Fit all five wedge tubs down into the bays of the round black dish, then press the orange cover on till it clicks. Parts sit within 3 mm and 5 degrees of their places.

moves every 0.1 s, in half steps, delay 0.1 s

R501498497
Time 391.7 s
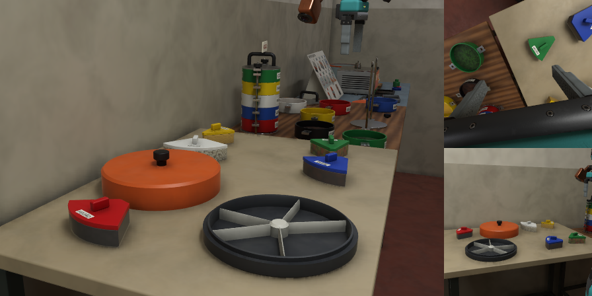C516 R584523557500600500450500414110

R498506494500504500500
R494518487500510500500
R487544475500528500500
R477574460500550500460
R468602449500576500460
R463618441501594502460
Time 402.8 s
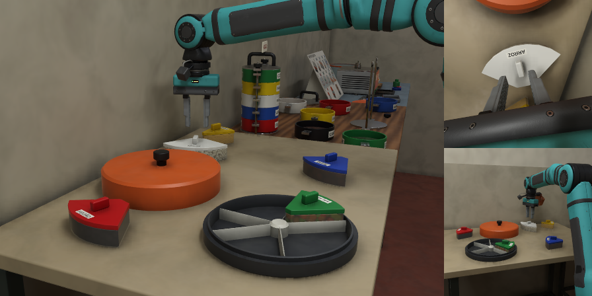C516 R483569536500600500400500510036

R499504503500498500500
hold
hold
hold
hold
hold
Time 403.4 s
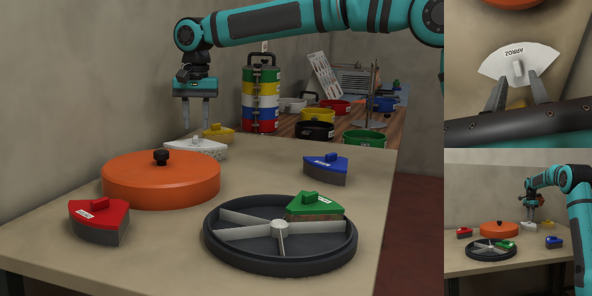C516 R482571537500600500400500509036

R501498497
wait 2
R501512494
R500526493503500501492
R500540493
R501542494500500500492
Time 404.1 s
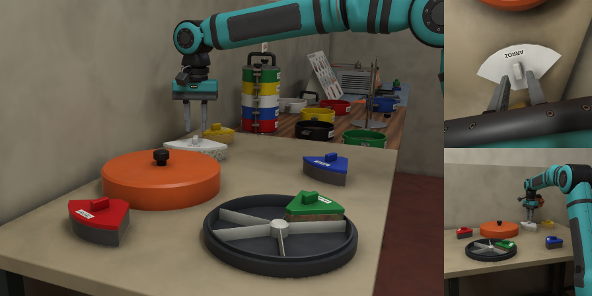C516 R482573536500600500400500509028

R501534497500500500500
R502524499500500500492
hold
R502502499500500500495
hold
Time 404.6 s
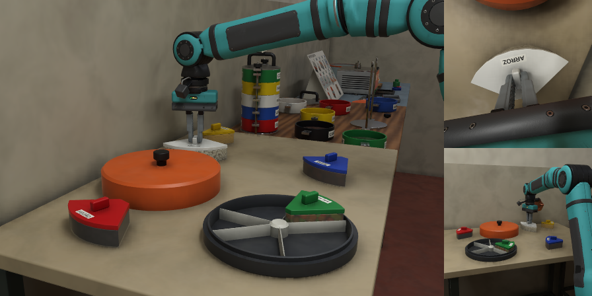C516 R482579535500600501400500509012

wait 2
R502482499
R502462496
R509422485500494500500
R517388463500488500500
R533378425501480502500
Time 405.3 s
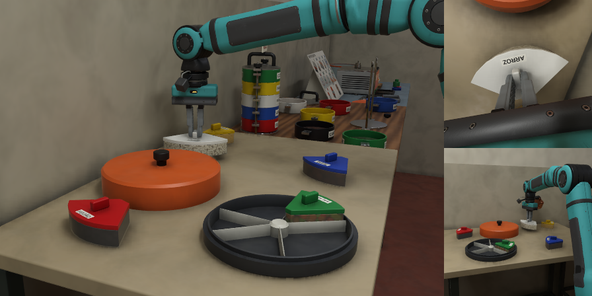C516 R482573535501600500400500508012

R548390389501476502500
R563420356500472500500
R572450336500468500500
R575474327499464498500
R577488323497462499500
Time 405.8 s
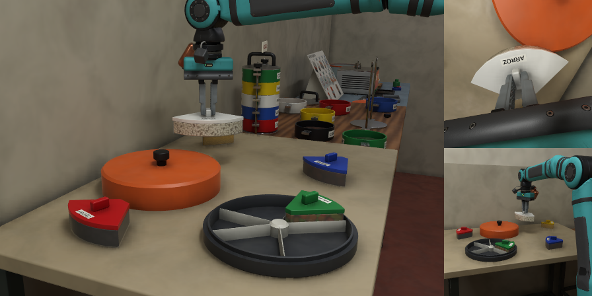C516 R492556511500600501400500490012

R577494323497462499500
R577498323498460501500
R577498323500460500500
R577498323500460500500
R577498323499460498500
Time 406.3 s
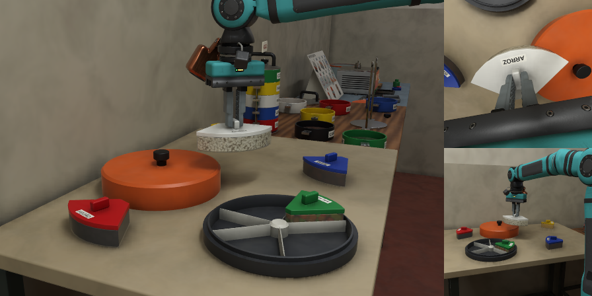C516 R507555477500600501406500465012

R577498323497460499500
R580498324497460499500
R580498324497462499500
R579500322497466499500
R576502324497468499500
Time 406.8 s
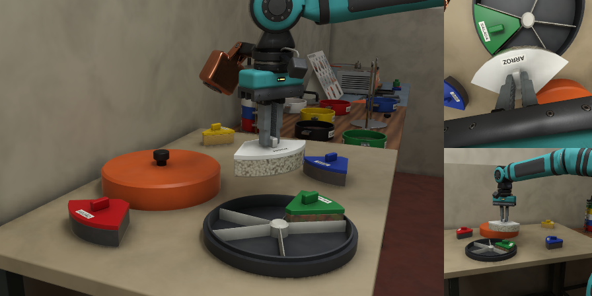C516 R521556443500600501419501441012

R574510333498472501500
R567518348500476500500
R551528387500484500500
R533534429499490498500
R516526466
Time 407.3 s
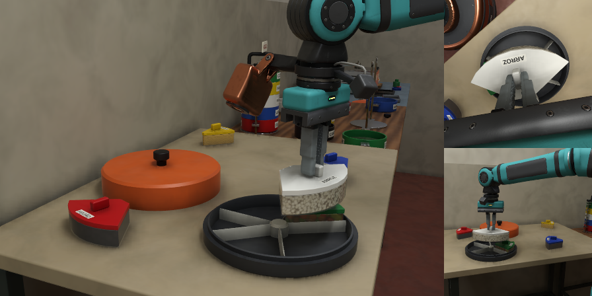C516 R534559414500600501430501429012

hold
hold
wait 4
R502496503
hold
hold
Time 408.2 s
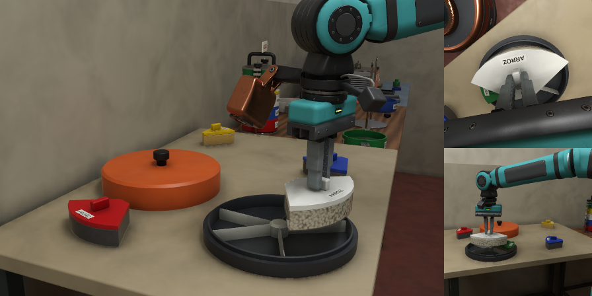C516 R535562412500600501431501428012

hold
hold
R504506502498500501500
R504518502
R504538502
R504550502
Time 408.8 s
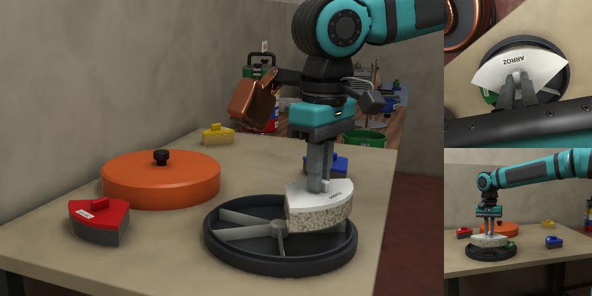C516 R535564412500600500431500428012

R504558502
R503554501
R503546501
R503536501
R503524501
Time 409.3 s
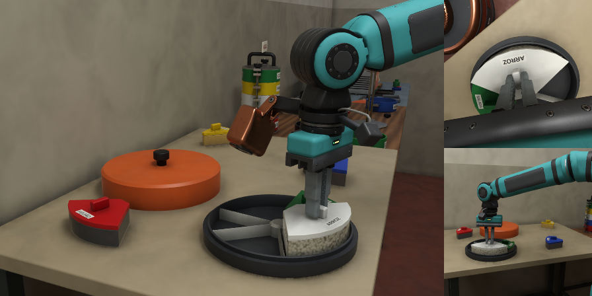C516 R535574412500600500431500428012

R503516501
hold
hold
hold
R503500501500500500524
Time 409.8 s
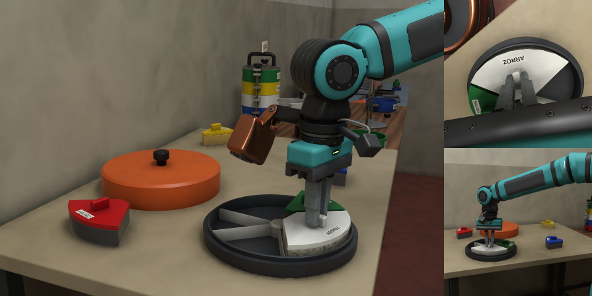C516 R535577412500600500431500428012

hold
hold
hold
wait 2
R503482501
R504466507498498501500
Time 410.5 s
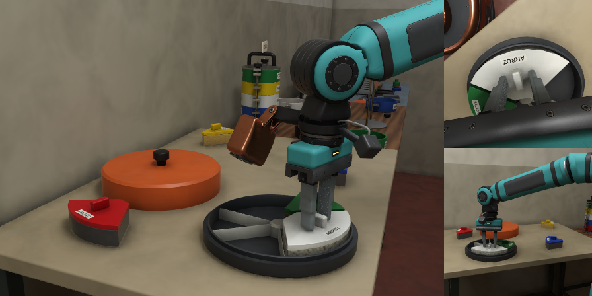C516 R535578412500600500431500428036

R514446536498486501500
R524436572500472500500
R538442616500454500500
R548456643500438500500
R553474658500426500500
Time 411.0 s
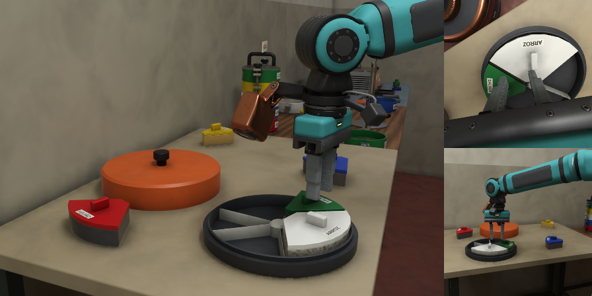C516 R538568423500600499443500418036

R555486666501418502500
R557494668503414501500
R556498671503410501500
R558498669503410501500
R555500669503410501500
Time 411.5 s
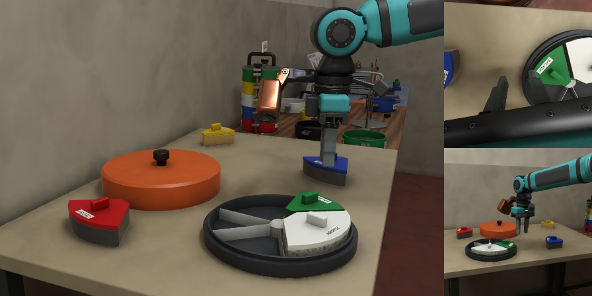C516 R548566455500600499494499400036

R556498671503414501500
R555500669503418501500
R553504663503428498500
R549510649503438498500
R537520611503456498500
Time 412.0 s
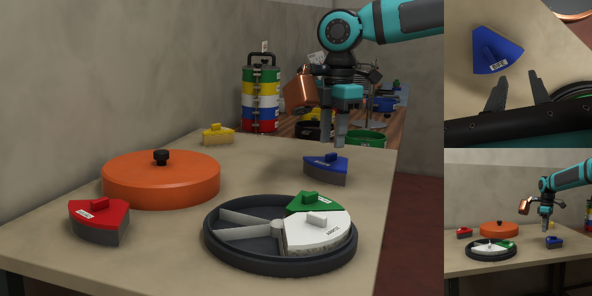C516 R558566487499600499547499412036

R524526572502474499500
R512524535502488499500
hold
hold
R503500501
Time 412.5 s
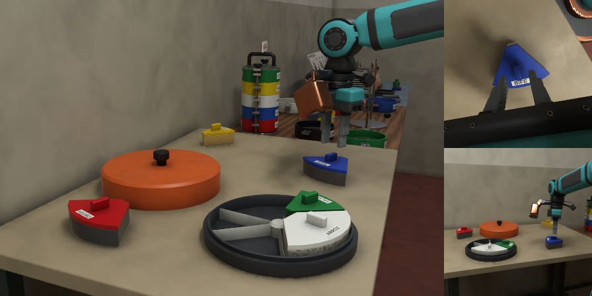C516 R562570499500600500561500420036

hold
hold
R500514500
R500528500501498502492
R500542500
R500544500501500502492
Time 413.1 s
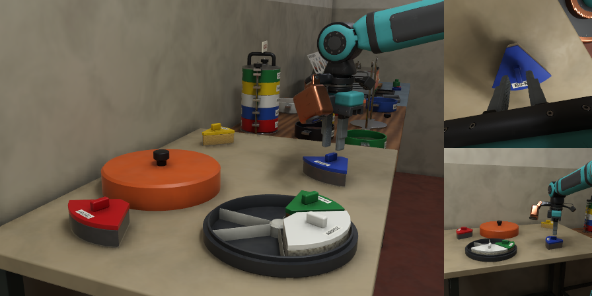C516 R562573499500600500561500421028

R502536499500500500500
R502526499500500500492
hold
R502506499500500500495
hold
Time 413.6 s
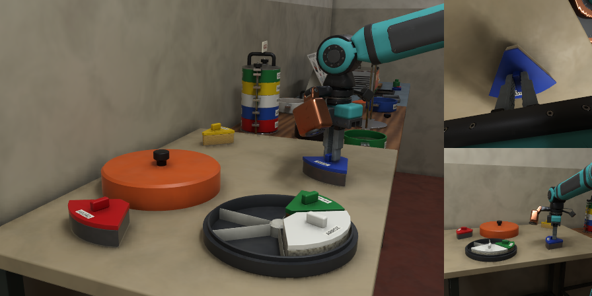C516 R562579499500600500561500421012

hold
R502486499
R501464497
R494426487500498500500
R485392469
R465380434500494500500
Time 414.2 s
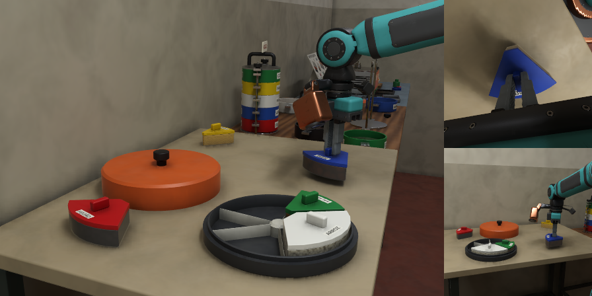C516 R562575499500600500561500421012

R446390399500492500500
R427420369500490500500
R418448351498488501500
R411472341498488501500
R411488336498486501500
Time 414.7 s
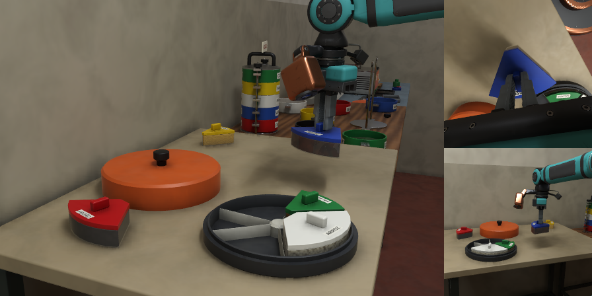C516 R550556478500600501566501425012

R410494335498486501500
R409498333498486501500
R409500333498486501500
R409500333498488501500
R410502335498488501500
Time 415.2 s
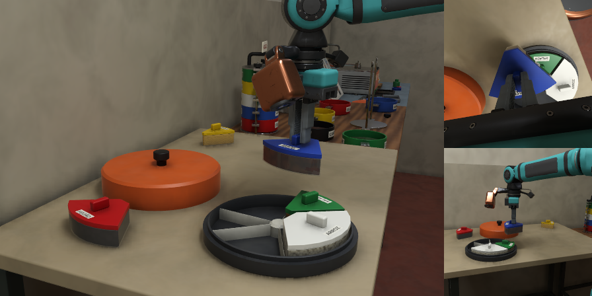C516 R534555450500600501572501430012

R411504336498488501500
R413512344498490501500
R422520358498492501500
R443530394
R465534434498496501500
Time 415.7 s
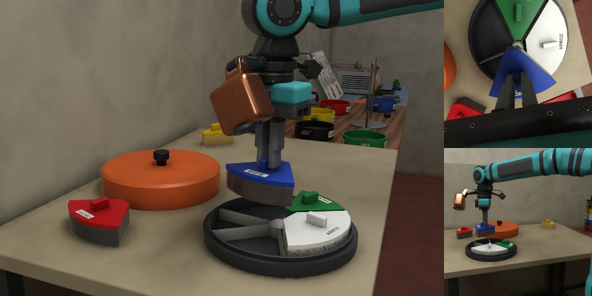C516 R515557417500600501577501436012

R485526469
hold
hold
hold
hold
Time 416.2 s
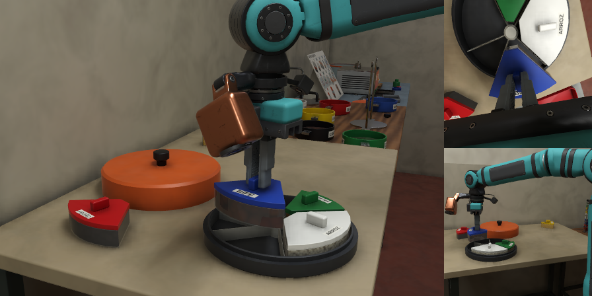C516 R512561411500600500577501437012

hold
R501508502
R501520502
R501540502500502500500
R503552501
R504558502
R503554501
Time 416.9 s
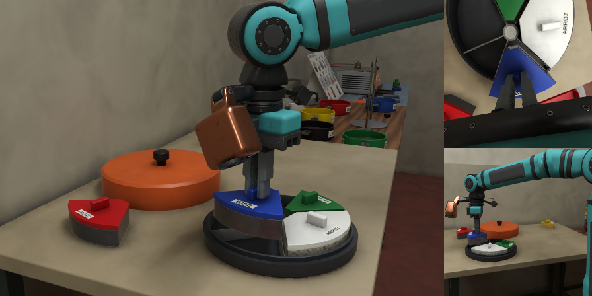C516 R512567411500600500577500436012

R504546502
R503536501
R503526501
R503516501
hold
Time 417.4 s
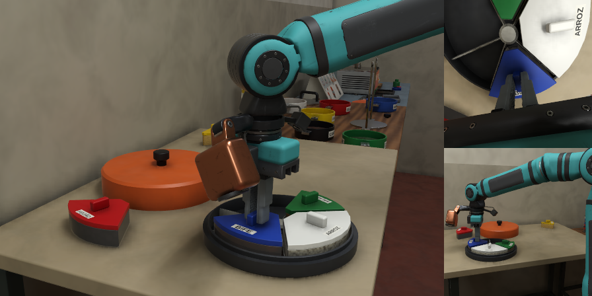C516 R512576411500600500577500436012

hold
hold
R503500501500500500524
hold
hold
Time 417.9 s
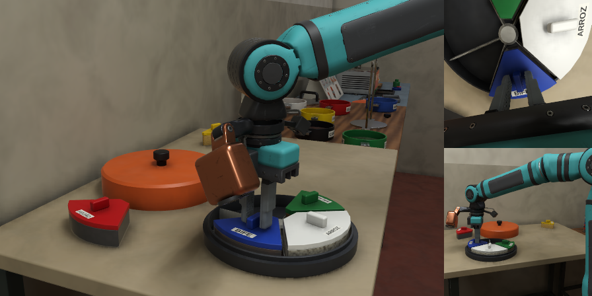C516 R512578411500600500577500436034

R503498501
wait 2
R503482501
R495464503
R464444511
R424434522
R382444534500502500500
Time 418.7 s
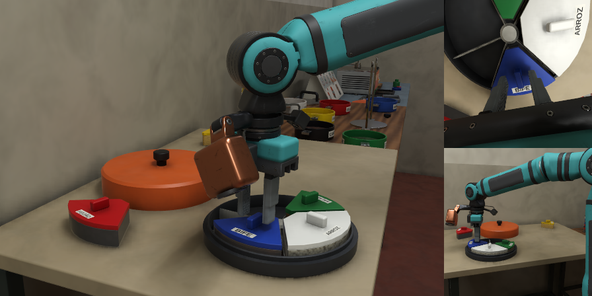C516 R511574411500600500577500436036

R351460545500504500500
R335478550500506500500
R326488554500506500500
R323496553500506500500
R324500555
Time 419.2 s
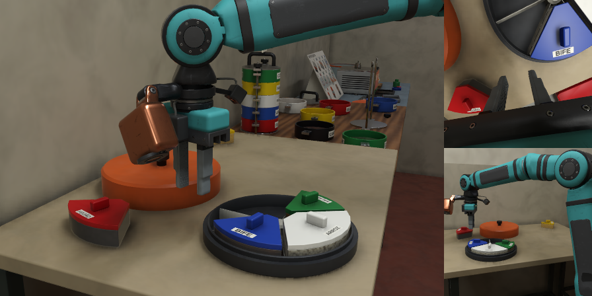C516 R484566419500600500575500434036

R333504551501504502500
R347510547501504502500
R387518534
R428526522
R467522511
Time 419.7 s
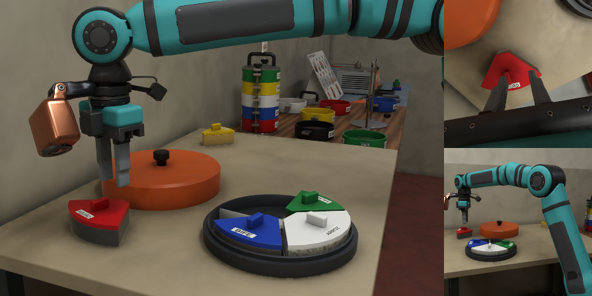C516 R452568428501600500573500432036

hold
hold
hold
hold
R503512501
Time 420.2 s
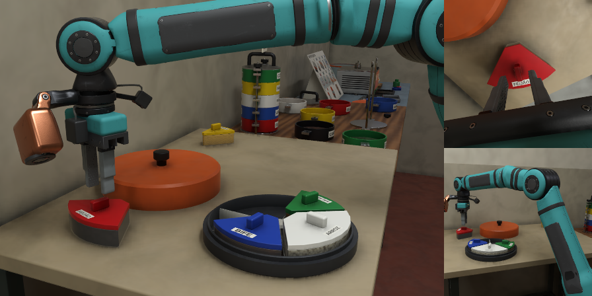C516 R448571430500600500573500432036

R503526501498502501492
R501538502
R501542502
R503534501500500500492
R503522501
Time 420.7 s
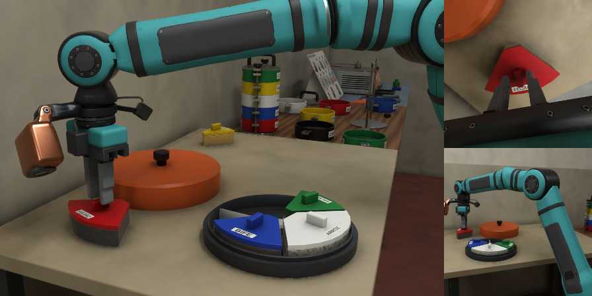C516 R448577430500600500573500431020

R503510501500500500492
hold
R503500501500500500495
hold
hold
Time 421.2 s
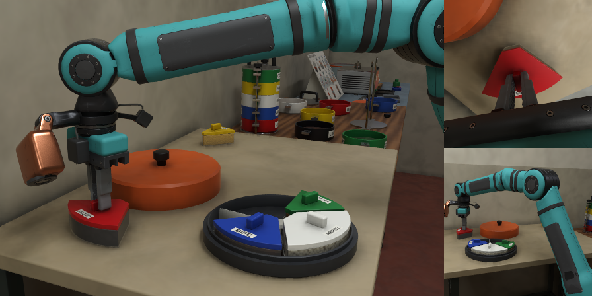C516 R448579430500600500573500431012

R503484501
R506466501500504500500
R519430504500522500500
R539402506500544500500
R573396511501572502500
R604410515501594502500
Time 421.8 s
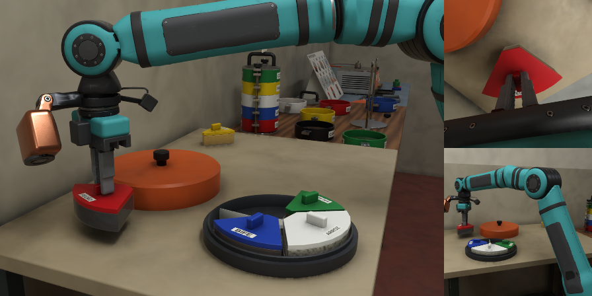C516 R451570430500600500563500423012

R626438520500610500500
R636458520500618500500
R636476520500622500500
R636486520500622500500
R636492520500622500500
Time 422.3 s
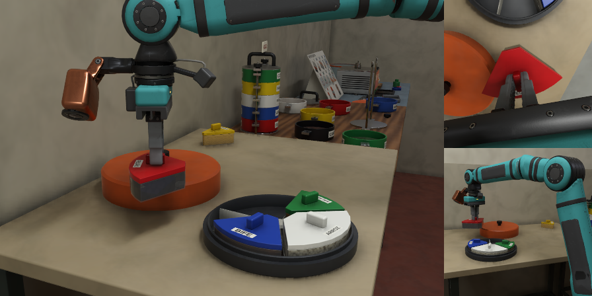C516 R474560434500600500494500400012

R636494520500622500500
R640496520500622500500
R643496521500620500500
R643498521500610500500
R638500519500598500500
